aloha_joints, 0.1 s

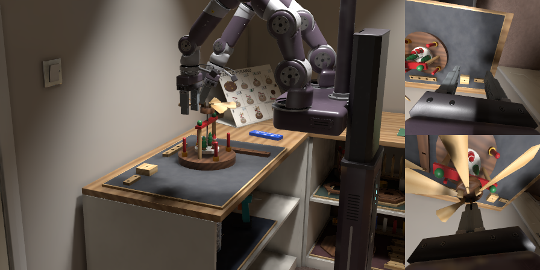R joints -17 32 2 114 34 11 -48, 493 -29 266, 33 22 -92, -54 84 1, 3. L joints 5 13 22 105 0 39 -9, 417 219 291, 0 0 -100, 6 100 0, 57. Torso joints 776. Base. Camera -410 1840 728, 42 -87 -28, -90 -43 0
[0.087, 0.231, 0.388, 1.835, 0.007, 0.683, -0.152, 0.61, -0.300, 0.563, 0.043, 1.981, 0.597, 0.199, -0.830, 0.03, 0.776, 0.000, 0.000, 0.000]

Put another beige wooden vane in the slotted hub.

[0.087, 0.231, 0.388, 1.834, 0.007, 0.683, -0.152, 0.61, -0.300, 0.566, 0.043, 1.979, 0.595, 0.200, -0.828, 0.19, 0.776, 0.000, 0.000, 0.000]
